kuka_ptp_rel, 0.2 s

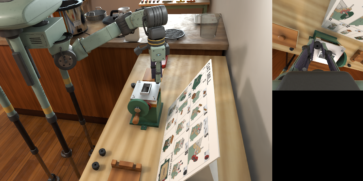R joints -25 108 72 87 -108 -108 -79, 711 -188 172, 0 0 -100, 21 -98 0, 23. Torso joints 618. Base. Camera 751 -908 645, -15 79 -60, 99 12 -9

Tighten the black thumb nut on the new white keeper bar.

PTP_REL {A1 -0.29, A2 0.89, A3 0.87, A4 -0.19, A5 -0.86, A6 0.87, A7 25.23}
GRIP(14.0)
SET_torso({t1 -1.0})
